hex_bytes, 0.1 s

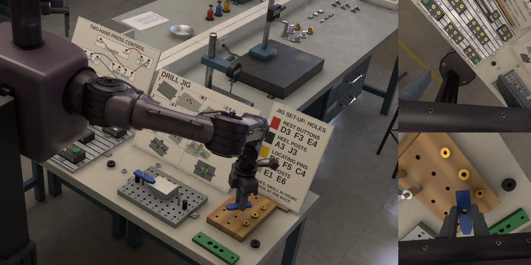R 228 1185 1358, 1 100 0, 29 -1 -96, 22. L -411 820 1694, 0 100 0, 99 0 14, 110. Base. Camera 1274, 5 57 82, 100 -8 0

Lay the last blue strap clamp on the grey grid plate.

6DE7917D68077FE9BAE72800800800800800800000800800800
